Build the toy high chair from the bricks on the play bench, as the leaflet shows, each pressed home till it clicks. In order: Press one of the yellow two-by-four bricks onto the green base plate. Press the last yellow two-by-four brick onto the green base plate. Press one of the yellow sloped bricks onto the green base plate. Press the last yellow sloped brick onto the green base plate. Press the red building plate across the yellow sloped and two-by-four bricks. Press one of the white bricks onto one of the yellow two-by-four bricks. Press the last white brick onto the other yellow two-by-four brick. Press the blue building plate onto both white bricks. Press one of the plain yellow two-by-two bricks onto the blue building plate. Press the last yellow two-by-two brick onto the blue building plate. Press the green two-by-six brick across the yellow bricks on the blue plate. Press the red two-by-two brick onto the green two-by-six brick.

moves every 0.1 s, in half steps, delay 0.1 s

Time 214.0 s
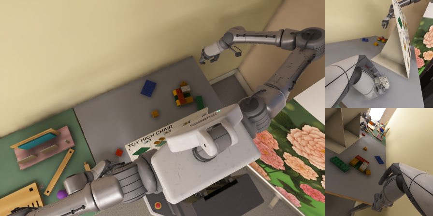C571 R576798420500600501403500477015t516529622i518573623m507547580r489543571e653696382 L456826271565573480470500405012t516468634i518427635m507453571r489455563e395717220

L466440510t505462483m500499497
L463424511t505462483r500499499
L473418509t505462483
L487414512t505462483
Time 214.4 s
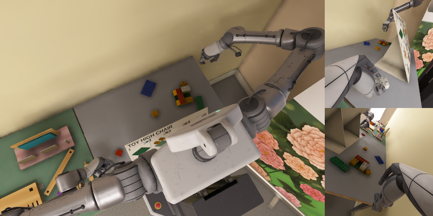C571 R576798420500600501403500477015t516529622i518573623m507547580r489543571e653696382 L450814273565573479469500405012t516468634i518427635m507452568r489454561e394706220

L500414518t505462483
L517424533t505462483
L531438549t505462483
L541452561t505462483
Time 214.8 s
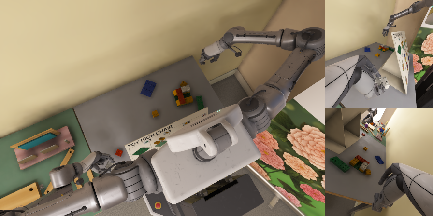C571 R576798419500600501403500477015t516529622i518573623m507547580r489543571e653696382 L451797279564573479469500405012t516468634i518427635m507452568r489454560e395692219

L548464564t505462483
L552474566t505462483
L552480566t505462483r500499500
L554486567t505462483
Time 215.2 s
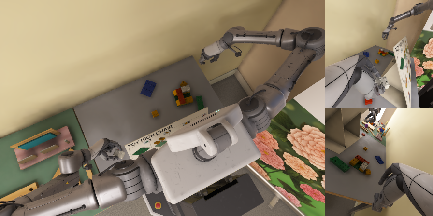C571 R576798420500600501403500477015t516529622i518573623m507547580r489543571e653696382 L461790293565573479469499405012t516468634i518427635m507452568r489454560e393694224

L555492568t505462483
L557494569t505462483
L557496569t505462483
L557496569502500501500t505462483
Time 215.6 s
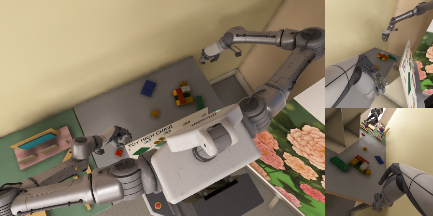C571 R576798420500600501403500477015t516529622i518573623m507547580r489543571e653696382 L472789307565573479469499405012t516468634i518427635m507452568r489453560e389703236

L556496566t505462483
L556494566503496504500t505462483
L556496566503494504500t505462483
L565502566503492504500t505462483
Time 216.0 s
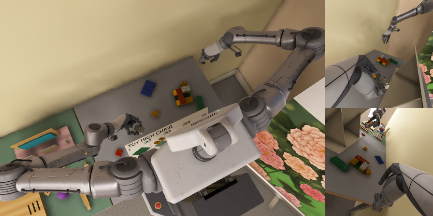C571 R576798420500600501403500477015t516529622i518573623m507547580r489543571e653696382 L484788322564574480470500405012t516468634i518427635m507452568r489453560e387710256

L571510567503490504500t505462483
L579516566501486503500t505462483
L582518568500480500500t505462483
L585520567501476498500t505462483e546586581
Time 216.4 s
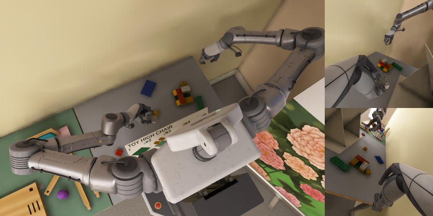C571 R576798420500600501403500477015t516529622i518573623m507547580r489543571e653696382 L499791337564575485478499403012t516468634i518427635m507452568r489453560e391719276

L585520567503472499500t505462483e556588580
L583522566502470501500t505462483e565588575
L583522566500468500500t505462483e576592567
L583522566501468498500t505462483e587590564
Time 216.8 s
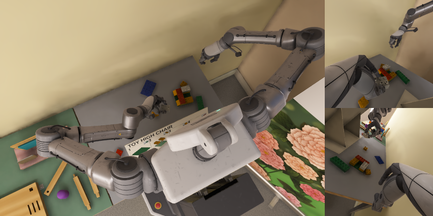C571 R576798420500600501403500477015t516529622i518573623m507547580r489543571e653696382 L517796352566575497496499400012t516468634i518427635m507452568r489453560e402737294

L583522566503468499500t505462483e594586558
L583526566503468499500t505462483e602580556
L583530566501470498500t505462483e608574548
L580534565501474498500t505462483e608566539
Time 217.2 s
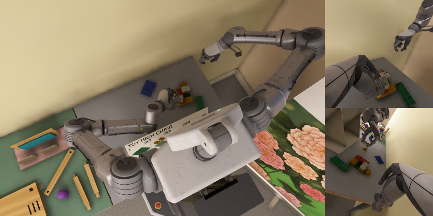C571 R576798420500600501403500477015t516529622i518573623m507547580r489543571e653696382 L535801367567574512518499402012t516468634i518427635m507452568r489453560e421754307

L572540561502478501500t505462483e604558530
L547544539502484501500t505462483e574544513
L522542518t505462483
L504532504t505462483
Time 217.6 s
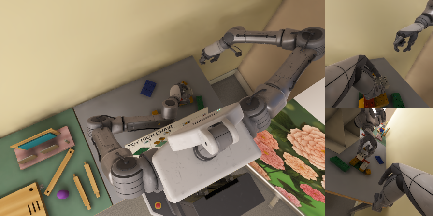C571 R576798420500600501403500477015t516529622i518573623m507547580r489543571e653696382 L548809378565574520531499405012t516468634i518427635m507452568r489453560e440765313

L499518502t505462483
Lt506462483
Lt506462483
L499500497t506462483
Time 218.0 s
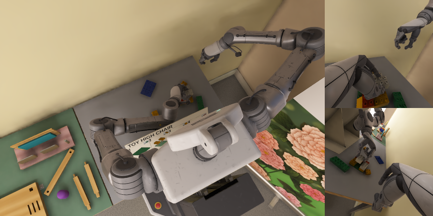C571 R576798420500600501403500477015t516529622i518573623m507547580r489543571e653696382 L549813379565574521531499405012t516468634i518427635m507452568r489453560e443768312

Lt506462483
Lt506462483
Lt506462483
Lt506462483
Lt506462483
L500498496t506462483
L506506487t506462483
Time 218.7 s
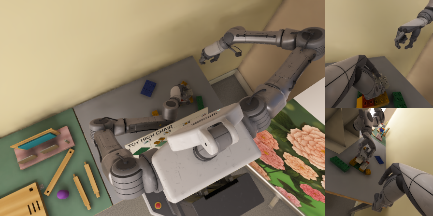C571 R576798420500600501403500477015t516529622i518573623m507547580r489543571e653696382 L549813379565574521531499405012t516468634i518427635m507452568r489453560e443768311

L511514479t506462483
L511516474t506462483
L508514475t506462483e508512488
L504512479t506462483e504508493
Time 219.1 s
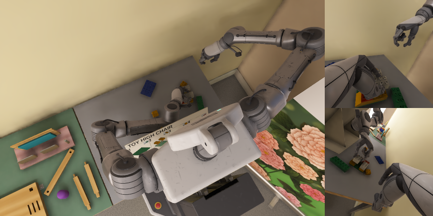C571 R576798420500600501403500477015t516529622i518573623m507547580r489543571e653696382 L550816376564574521531499405012t516468634i518427635m507452568r489453560e445771309

L501510485t506462483e502506492
L498508490t506463483e501504494
L496504496t506463483e499500497
L496502498503500499500t506462483e498500499
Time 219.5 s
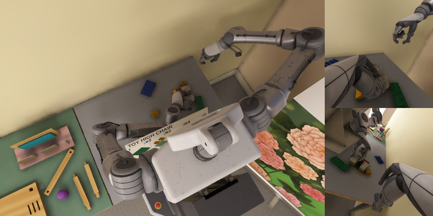C571 R576798420500600501403500477015t516529622i518573623m507547580r489543571e653696382 L551818373565574521531499405012t516468634i518427635m507452568r489453560e445772307

L496502498t506463483
L496502498500500500500t506463483
L496502498t506463483
L498502499t506463483
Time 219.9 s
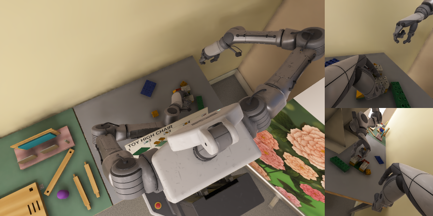C571 R576798420500600501403500477015t516529622i518573623m507547580r489543571e653696382 L550819373565573521531500405012t516468634i518427635m507452568r489453560e445773306

L499504497t506463483
L499510497t506463483
L499514497t506463483
L501516498t506463483
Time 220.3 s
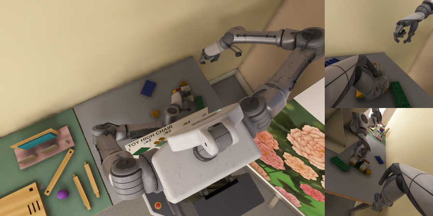C571 R576798420500600501403500477015t516529622i518573623m507547580r489543571e653696382 L550820373565573521531500405012t516468634i518427635m507452568r489453560e445773306

L499518497t506463483
L499518497t506463484
Lt504463483
Lt504463483
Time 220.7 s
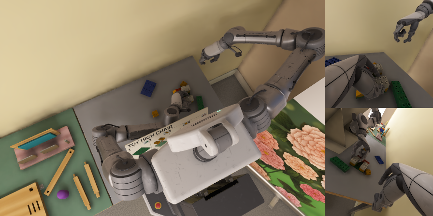C571 R576798419500600501403500477015t516529622i518573623m507547580r489543571e653696382 L550820373565573521531500405012t516467634i518427635m507452568r489453560e445774305

Lt504463483
Lt504463483
L499512497t504462483
L499506497t504462483
L501500498t504463483
L499498497t504462483e500494509
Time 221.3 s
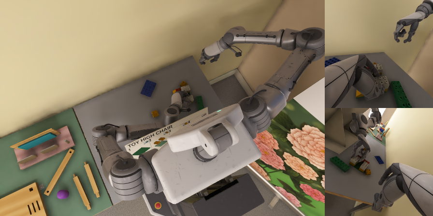C571 R576798420500600501403500477015t516529622i518573623m507547580r489543571e653696382 L550820373565573521531500405012t516468633i518427635m507452568r489453560e445774305

L498498495t504462483
L494498490t504462483
L488498487t504462483
L482498487t504462483
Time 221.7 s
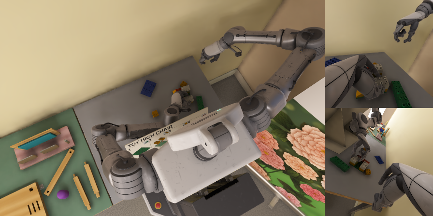C571 R576798420500600501403500477015t516529622i518573623m507547580r489543571e653696382 L550820373565573521531500405012t516468634i518427635m507452568r489453560e444773306

L478498487t504462483
L475498487t504462483
L476498490t504462483e479492494
L479498492t504462483e481490497
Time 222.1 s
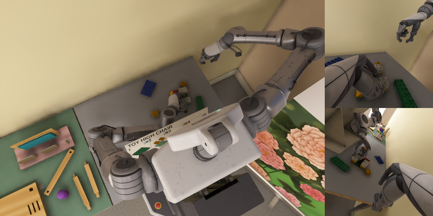C571 R576798420500600501403500477015t516529622i518573623m507547580r489543571e653696382 L546820370565573521531500405012t516468634i518427635m507452568r489453560e440773303

L483498494t504462483
L491498496t504462483
L495498497t504462483
Lt504462483
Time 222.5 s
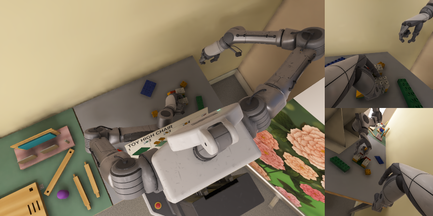C571 R576798420500600501403500477015t516529622i518573623m507547580r489543571e653696382 L542820369565573521531500405012t516468634i518427635m507452568r489453560e437771302

Lt504462483
Lt504462483
Lt503470489i504530489
Lt501490497i501511497
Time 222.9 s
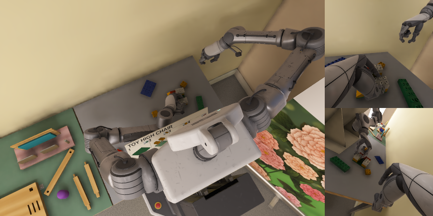C571 R576798420500600501403500477015t516529622i518573623m507547580r489543571e653696382 L542820369565573521531500405012t516468634i518427635m507452568r489453560e437771302

Lt500501500i499500500
Li497499500
hold
Lt500500499i499500500
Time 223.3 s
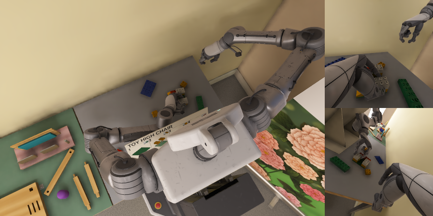C571 R576798420500600501403500477015t516529622i518573623m507547580r489543571e653696382 L542820369565573521531500405016t515470634i518425636m507452568r489453560e437771302

Lt500502500i500498500
Lt499508500i499493500m500501504r500501503
Lt498509500i499492499m500501507r500503506
Lt499506500i499495499m500502508r500503507
L499500497i499500500m500500507r500502506
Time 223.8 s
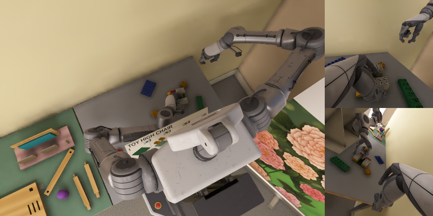C571 R576798420500600501403500477015t516529622i518573623m507547580r489543571e653696382 L542820369565573521531500405027t514478634i517418635m507453573r489455565e437771302

Lm500500505r500500504
Li500502500r500500503
hold
Li500501500
hold
Lm500500501
hold
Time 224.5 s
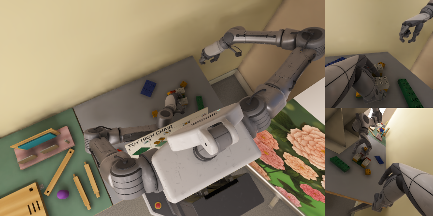C571 R576798420500600501403500477015t516529622i518573623m507547580r489543571e653696382 L542820369565573521531500405027t514479634i516419635m507453580r489457571e437771302

hold
R494476495t499495500i499504500 L490478497
R484456492500502500500t499492500i499507500 L475458496e471476508
R454452484500506500500t498490501i498509501 L445452495500498500500e447464498
R426462474500510500500i499506501 L413460494500496500500e428458479
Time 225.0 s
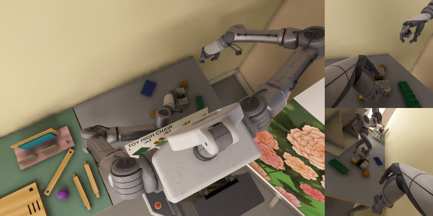C571 R574792419500600501402500478023t515523622i517579623m507547580r489543571e653693381 L539815369565573521531500405027t514479634i516419635m507453580r489457571e434769302

R407476467500514500500 L394472494500494500500e420454464
R399486465500518500500i500501500 L389480494501494498500e422452454
R397494464500518500500 L391484494501494498500e426452447
R397498464502520501500 L389486494500494500500e431450445
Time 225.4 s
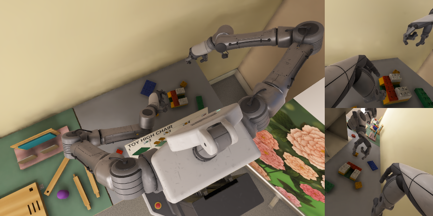C571 R554788413500600500401500489031t514518623i516583624m507547580r489543571e648692386 L517809368564573524535500406027t514479634i516419635m507453580r489457571e418760295

R398502462502522501500 L389488494502494501500e436450441
R398504462501522503500 L389488494502494501500e443450440
R398506462501522503500 L389488494500494500500e448450438
R399508465501522503500 L390490492500494500500e454450439
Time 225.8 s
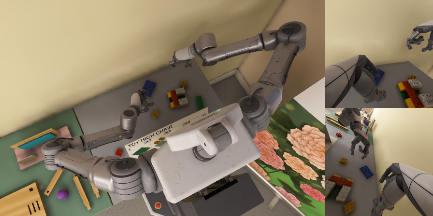C571 R533789406501600500400501503031t514518623i516583624m507547580r489543571e639701392 L493807368562573527539500408027t514479634i516419635m507453580r489457571e405750283

R399512465502522501500 L389490494500494500500e461452440
R401516466502522501500 L389490494500494500500e465454440
R403524467502522501500 L394488494500494500500e472458444
R406534469500522500500 L404490494e479464449
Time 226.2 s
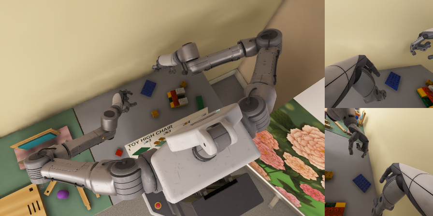C571 R512791399500600500402500519031t514518623i516583624m507547580r489543571e625719397 L470805367561573529543500410027t514479634i516419635m507453580r489457571e396739270

R416552471500520500500 L424492495e488476462
R429568476502518501500 L448494496500498500500e492484476
R453580483502516501500 L474496498e496492489
R478584491502512501500 Le498496499
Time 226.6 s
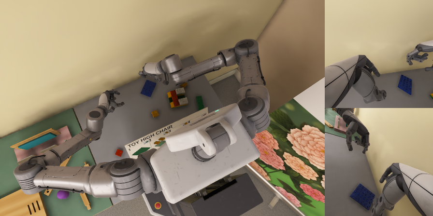C571 R495803393500600500405501532031t514518623i516583624m507547580r489543571e608737397 L455803366561573530545500411027t514479634i516419635m507453580r489457571e393733261

R496570496502508501500
R504548497
R504528500
R503514499
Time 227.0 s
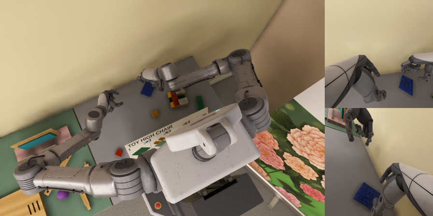C571 R493815393500600500407500537031t514518623i516583624m507547580r489543571e603749392 L455803366561573531545500411027t514479634i516419635m507453580r489457571e393733260

R503506499
hold
hold
hold
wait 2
